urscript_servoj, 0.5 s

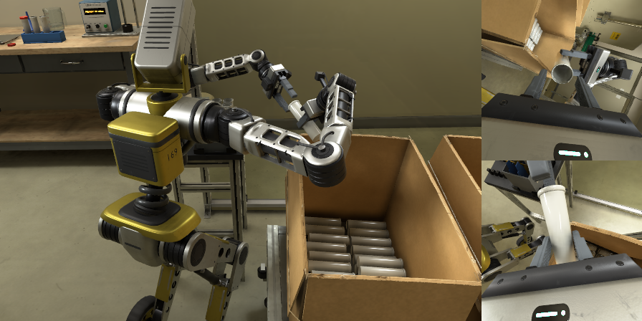R joints 89 113 -70 125 130 -76 -44, 296 -345 939, 34 55 -76, 85 -53 -1, 41. L joints 88 -11 -73 63 131 -63 34, 341 -269 979, -49 -75 -44, -23 -38 90, 56. Torso joints 256. Base. Camera -796 -694 1483, 75 41 -51, 46 -89 -4
servoj([1.5599, 1.9759, -1.2301, 2.1749, 2.2639, -1.3267, -0.7752]) # right
rq_move(159) # right
servoj([1.5340, -0.1843, -1.2804, 1.1061, 2.2845, -1.1073, 0.5916]) # left
rq_move(124) # left
set_torso([0.256])
set_base([0.000, 0.000, 0.0000])

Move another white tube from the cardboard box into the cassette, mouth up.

rq_move(191) # right
servoj([1.5223, -0.2351, -1.2955, 1.0841, 2.2603, -1.0842, 0.5903]) # left
rq_move(189) # left
set_base([0.000, 0.000, 0.0004])
